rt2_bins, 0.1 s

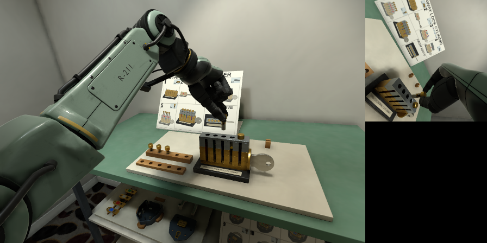R 519 73 198, 27 -44 -86, 91 42 7, 4, tips 20 41 148, 22 72 150, 8 54 76, -14 52 67. Camera 155 -201 358, 58 73 -36, 75 -65 -10

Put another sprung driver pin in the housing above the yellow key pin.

0 131 123 125 128 128 128 255 128 128 128 128 128 128 128 128 128 128 128 128
